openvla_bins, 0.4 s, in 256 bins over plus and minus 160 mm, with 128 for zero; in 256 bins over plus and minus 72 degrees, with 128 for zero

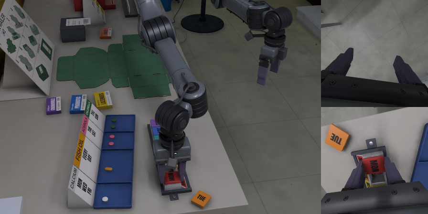R 31 195 1135, 0 81 58, -99 10 -13, 45. L 379 -114 1414, 0 81 59, 61 -47 64, 94. Base. Camera 1669, 0 -81 -59

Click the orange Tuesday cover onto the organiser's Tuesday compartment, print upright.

128 127 128 128 128 128 160 128 128 128 128 128 128 255 128 128 128
